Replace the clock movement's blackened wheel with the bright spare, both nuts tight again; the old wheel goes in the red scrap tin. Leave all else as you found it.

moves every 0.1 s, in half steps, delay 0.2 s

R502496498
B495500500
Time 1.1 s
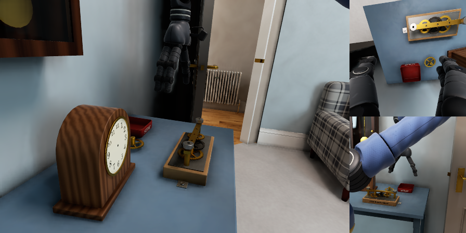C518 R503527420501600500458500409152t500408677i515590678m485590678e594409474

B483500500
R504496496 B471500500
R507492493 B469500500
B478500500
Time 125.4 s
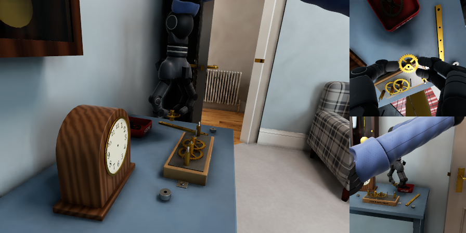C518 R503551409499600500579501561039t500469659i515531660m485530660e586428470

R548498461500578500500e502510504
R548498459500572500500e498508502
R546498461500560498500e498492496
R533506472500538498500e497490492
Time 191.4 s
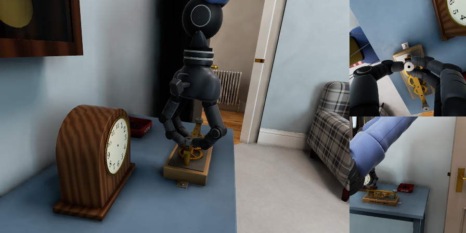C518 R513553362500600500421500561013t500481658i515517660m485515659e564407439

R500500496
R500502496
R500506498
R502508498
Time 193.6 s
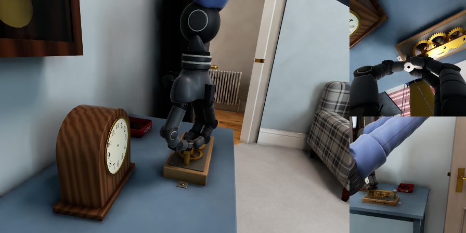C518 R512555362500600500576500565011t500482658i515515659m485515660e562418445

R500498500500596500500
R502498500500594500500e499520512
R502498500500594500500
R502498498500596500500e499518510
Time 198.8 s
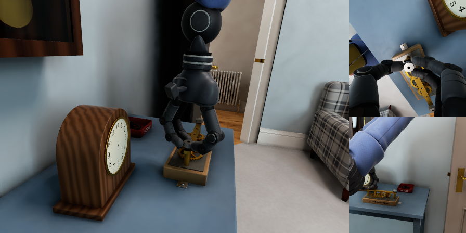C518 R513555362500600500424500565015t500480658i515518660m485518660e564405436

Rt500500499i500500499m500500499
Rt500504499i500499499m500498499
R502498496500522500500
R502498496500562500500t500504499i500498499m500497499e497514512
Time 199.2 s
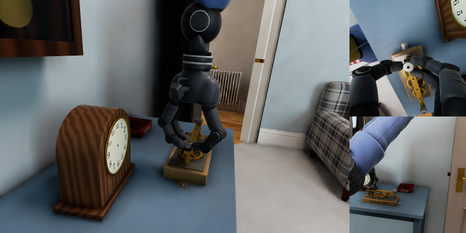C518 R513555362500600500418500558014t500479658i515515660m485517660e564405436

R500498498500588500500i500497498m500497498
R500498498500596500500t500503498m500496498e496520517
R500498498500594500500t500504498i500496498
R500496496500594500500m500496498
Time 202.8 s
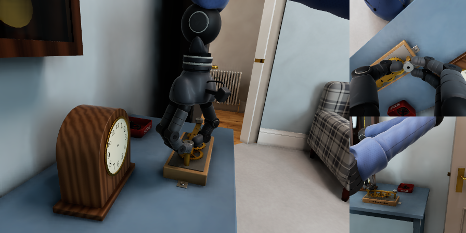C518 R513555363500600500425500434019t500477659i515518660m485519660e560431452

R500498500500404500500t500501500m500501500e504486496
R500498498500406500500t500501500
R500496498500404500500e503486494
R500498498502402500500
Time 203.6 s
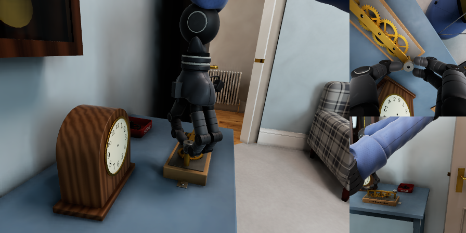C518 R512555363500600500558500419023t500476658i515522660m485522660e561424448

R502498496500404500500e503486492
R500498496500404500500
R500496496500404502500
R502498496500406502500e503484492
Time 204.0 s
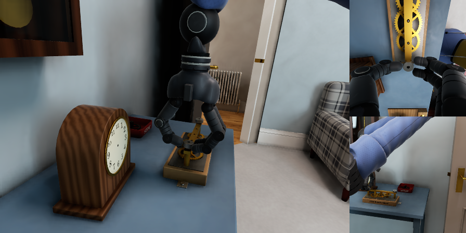C518 R512556363500600500598499478023t500476658i515522660m485522660e561420447

R502498496502404500500
R502498496502404500500
R502498496500404500500e505486491
R502496498500404500500
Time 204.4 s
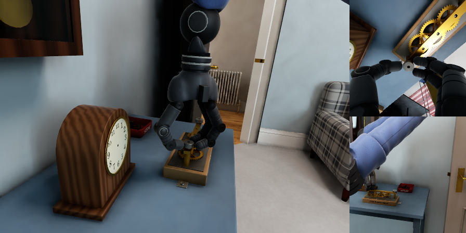C518 R512555362500600500587500549023t500476658i515522660m485522660e561416444

R502496498500404500500
R502498498500404500500e503484492
R504498498500404500500
R504498498502404500500
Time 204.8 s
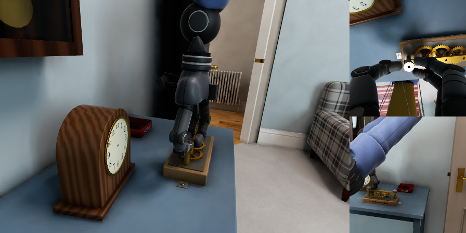C518 R512555362500600500532500595023t500476658i515522660m485522660e562413441

R502498498502404500500t500505500i500495500m500495500e503484488
R502496498500406500500
R504496498500412500500m500495500e505486491
R502498498500446500500t500503500i500495500m500495500
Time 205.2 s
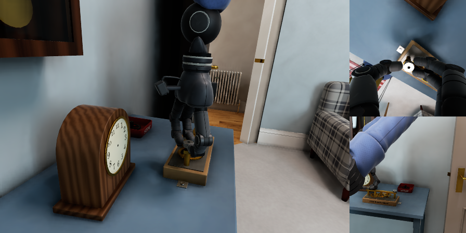C518 R512555362500600500460500592019t500479658i515520660m485520660e563408438

R500498498500482500500t500499500i500499500m500499500
Rt500501498i500498499m500498499
Rt500504497i500497498m500497498
R502498498500506500500t500505497
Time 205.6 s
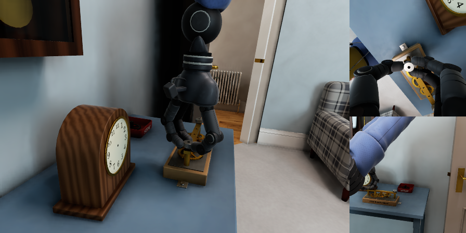C518 R513555362500600500432500574015t500480659i515517660m485517660e564406436

R502498498500540500500t500506498i500495498m500496498
R500498498500578500500m500495498e495518511
R500498498500594500500
R500498498500596500500t500505498
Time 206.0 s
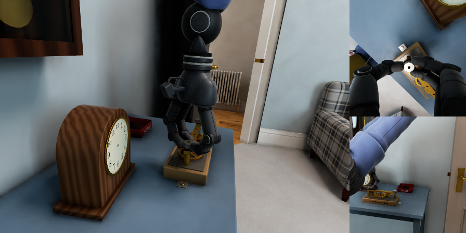C518 R513555362500600500449500586012t500482658i515516659m485516659e563407437

R500498498500596500500e496520515
R500498498500596500500
R500498498500596500500
R500498500500596500500e498522514
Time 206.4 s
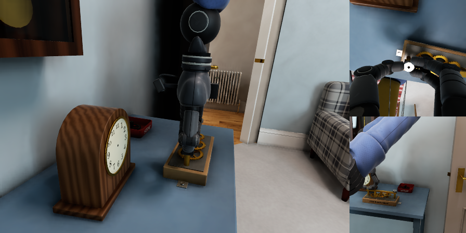C518 R512555362500600500519500598011t500482658i515515659m485516659e563411440

R500498498500596502500
R502498498500596502500e497522512
R502498500500598500500
R502498500500594500500e497520512
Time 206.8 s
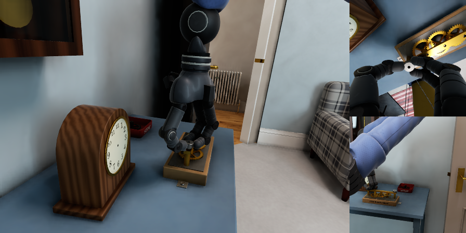C518 R512555362500600500580500560011t500482658i515515659m485515659e562415443

R502498498500594500500
R502498498500594500500e499518512
R504498500500596500500
R504498498500596500500e497520510
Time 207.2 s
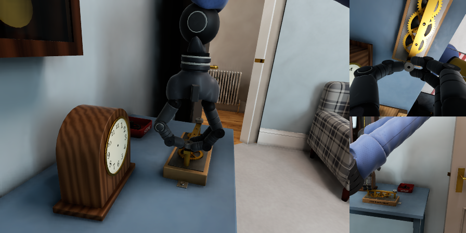C518 R512556363500600500600500492011t500482658i515515659m485515659e561419446

R504498498500596500500
R504498498500596500500e499520512
R504498498500594500500
R504498496500594500500e497518510
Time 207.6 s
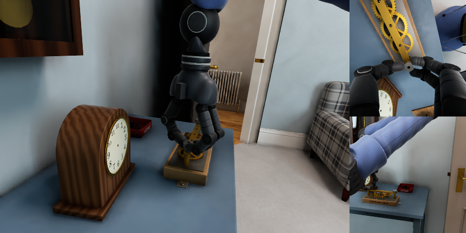C518 R512556363500600500569500427011t500482658i515515659m485515659e561423448

R504498496500596500500
R504498496500596500500e497520510
R504498496500596500500
R504498496500596502500e499518508
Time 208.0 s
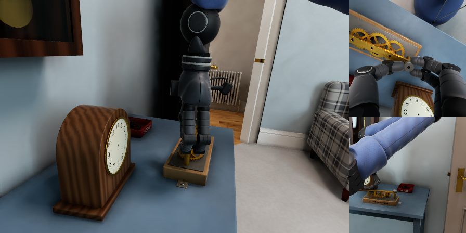C518 R512556363500600500504500400011t500482658i515515659m485515659e561426450

R502498496500594502500
R502498496500594500500e499518508
R502498496500596500500
R502498496500578500500t500503498i500498499m500498499
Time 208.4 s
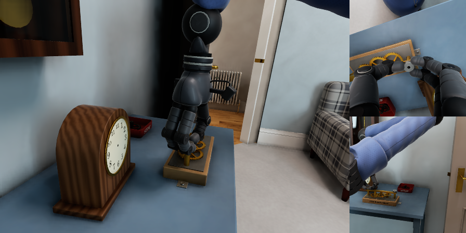C518 R513556363500600500437500422011t500482658i515515659m485515659e560430452

R502498496500540500500t500501500i500499500m500499500
R500498496500494500500t500498500i500501500m500501500e502496502
R500498498500446500500t500497500i500503500m500503500e504488498
R500498498500418500500t500496500i500504500m500504500
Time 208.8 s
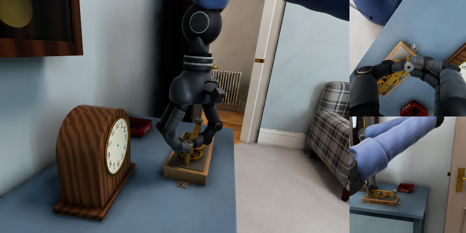C518 R513556363500600500410500457012t500481658i515515660m485516659e560433453

R500498498502410500500i500504500m500504500
R500498500502406500500t500497500m500504500e501488494
R500498498500404500500t500499500i500503500
R500498498500404500500e506486495
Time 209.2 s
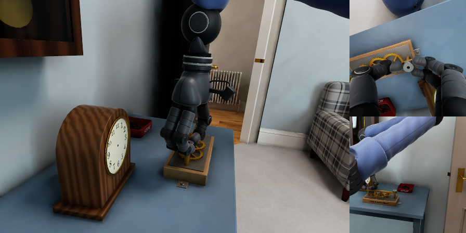C518 R513556363500600500450500413020t500477658i515520660m485519659e560430452

R500498498500404500500
R500496498502404500500e503482494
R500498498502404500500
R500498496500404500500e501486494
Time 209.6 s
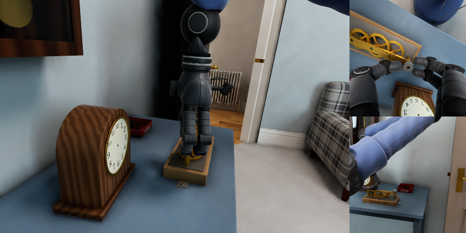C518 R512556363500600500521500402023t500476658i515522660m485522659e561427450

R500498496500402500500
R500496496500404500500
R500498496500404500500e503486492
R500498496500404500500
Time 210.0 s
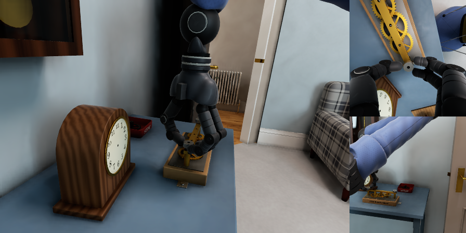C518 R512556363500600500581500442023t500476658i515522660m485522659e561423448

R502498496502404500500
R502496496502402502500e503484490
R502498496500404500500
R502498496500402500500e503484492
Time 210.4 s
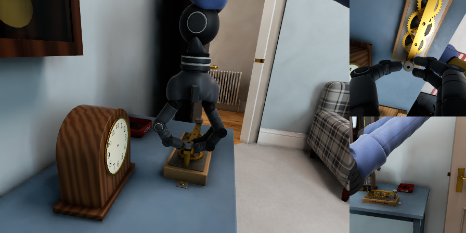C518 R512556362500600500599500511023t500476658i515522660m485522659e561419446

R500498498500402500500
R502496496500404500500e503484490
R502498496500404500500
R502498498500404500500e505484489
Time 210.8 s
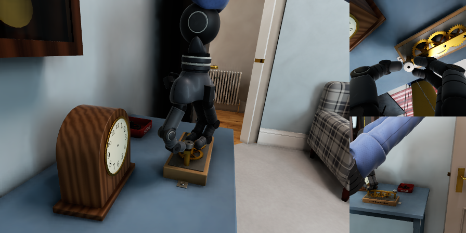C518 R512556362500600500566500575023t500476658i515522660m485522659e562415443

R504498498500404500500
R504496498502402500500
R502496498500404500500t500505500i500496500m500497500e503484490
R502498498500404500500t500506500i500495500m500496500
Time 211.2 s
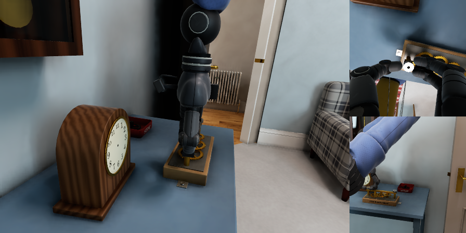C518 R512556362500600500499500600023t500476658i515522660m485522659e563411440

R504498498500408500500
R502498498500440500500t500504500i500495500m500496500
Rt500498500i500499500m500501500
R500498498500496500500t500500499i500499499m500499500
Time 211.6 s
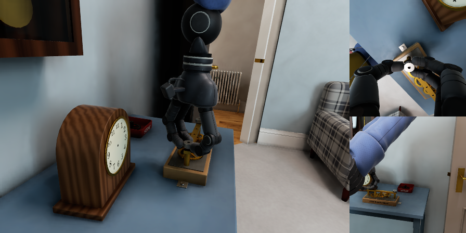C518 R513556362500600500436500577015t500481659i515518660m485519660e563407437

R502498498t500503498i500498499m500498499
R502498498t500503498i500499499m500498499
R502498498500506500500e500498498
R500498498500538500500i500498499
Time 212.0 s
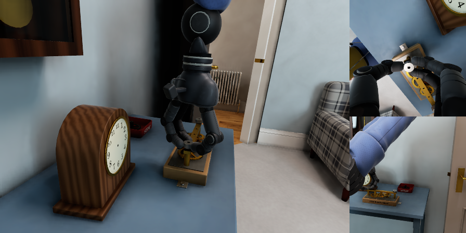C518 R513556362500600500432500574014t500481658i515517660m485518660e563407437

R500498498500574500500
R500498498500592500500t500502499m500498499e498522516
R500498498500596500500t500503499
R500496498500596500500t500504498i500498499m500497499
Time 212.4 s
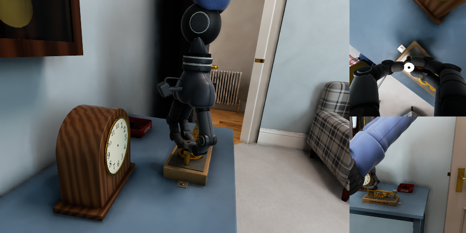C518 R513556362500600500464500593013t500481658i515516659m485517659e563408438

R500496498500596500500e495522513
R500498498500596500500t500505498i500496499m500496499
R500498498500596500500t500505498e498518514
R500498500500596502500
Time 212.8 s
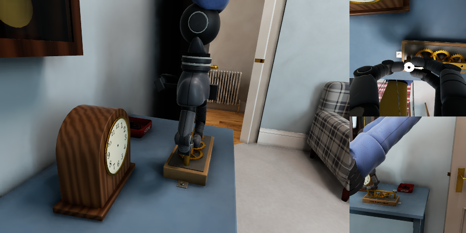C518 R512556362500600500535500594012t500482658i515516659m485516659e562412441

R500498498500594502500t500506498
R502498500500596500500e498522514
R502498500500594500500
R502498498500594500500e497522512
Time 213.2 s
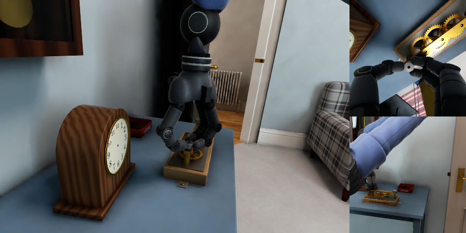C518 R512556362500600500588500547011t500482658i515515659m485516659e562416444

R502498498500596500500
R504498500500596500500e499518512
R504498498500596500500
R504498498500596500500e499520512
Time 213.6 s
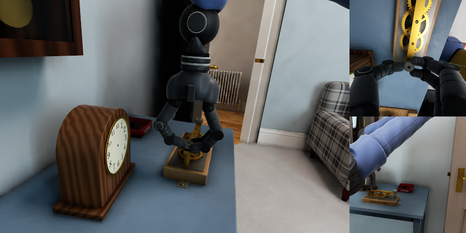C518 R512556363500600500597500476011t500482658i515515660m485516659e561420446

R504498498500596500500
R504498498500596500500e499520512
R504498496500596500500
R504498496500594500500e497520510
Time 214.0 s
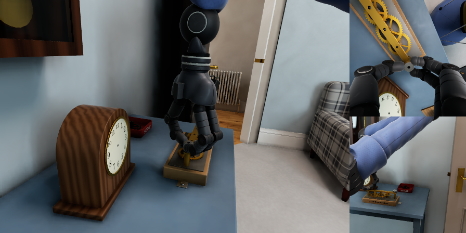C518 R512556363500600500556500417011t500482658i515515660m485516659e561424449

R504498496500594500500
R504498496500596502500e499516510
R504498496500598502500
R504498496500596500500e499518508
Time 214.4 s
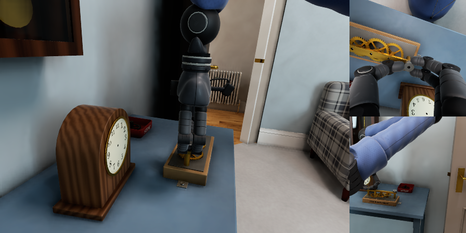C518 R512556363500600500488500401011t500482658i515515660m485516659e561428451

R501498494500594500500
R501498494500594500500e497518508
R502498496500582500500t500503498i500498499m500498499
R500498496500544500500t500501500i500499500m500499500
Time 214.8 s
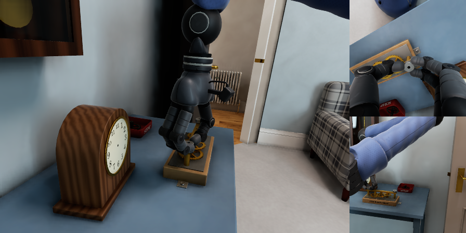C518 R513556363500600500425500434011t500482658i515515660m485516659e560431452

R500498496500498500500t500499500i500501500m500501500
R500498498500452500500t500498500i500503500m500503500e504492500
R500498498500420500500t500496500i500504500m500504500
R500496498502408500500t500496500i500504500m500505500
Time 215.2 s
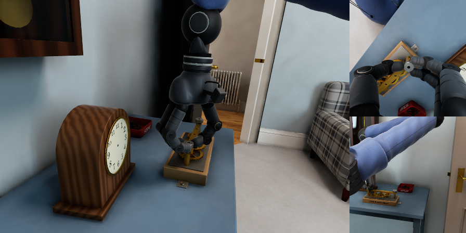C518 R513556363500600500413500450013t500481659i515516660m485516660e560433453

R500498498502406500500m500504500e504486496
R500498498500404500500i500503500m500502500
R500498498500402500500e506486497
R498496500500404500500
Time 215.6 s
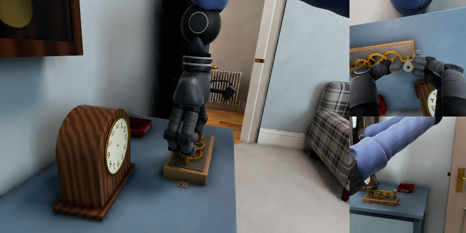C518 R513556363500600500465500406021t500477659i515520660m485521660e560429451

R498496498502404500500e501486494
R500498496500404500500m500501500
R500498496500402500500e503484494
R500498498502404500500
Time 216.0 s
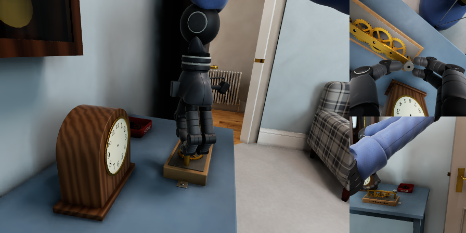C518 R512556363500600500537500407023t500477659i515522660m485521660e561426450

R502498496502404500500
R501498494500404500500e503486494
R500498496500404500500
R500498498500404500500e503484494
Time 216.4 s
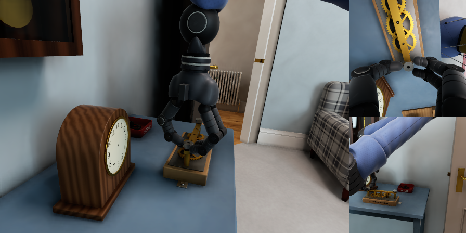C518 R512556363500600500590500456023t500476659i515522660m485522660e561422447

R502498496500404500500
R502496496500404500500
R502498496500404500500e503486492
R502498496500402500500
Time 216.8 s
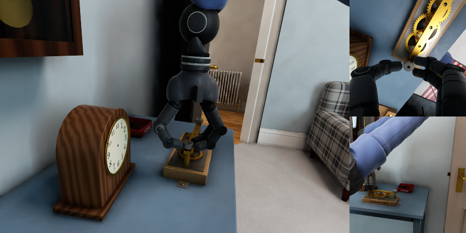C518 R512556362500600500596500527023t500476659i515522660m485522660e561418445

R502496496500402502500e505482489
R502498498500404502500
R502498498502404500500
R502498498502404500500e503484488
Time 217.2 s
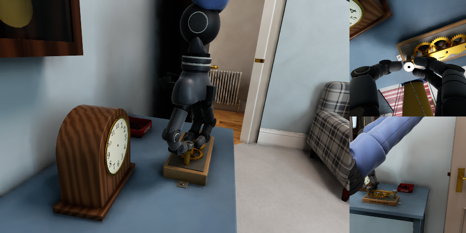C518 R512556362500600500553500585023t500476659i515522660m485522660e562414442

R502496498500404500500
R504496498500404500500t500504500i500497500m500497500e505484491
R504498498500402500500t500505500i500495500m500496500
R502498498502406500500t500505500m500496500e503484488
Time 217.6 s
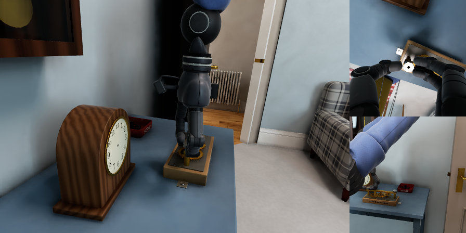C518 R512556362500600500482500598023t500476659i515522660m485522660e563410440

R502498498500438500500t500504500i500495500m500496500
R502498498500476500500t500498500i500495500m500496500
Rt500498500i500499500m500500501
Rt500501498i500499499m500499499
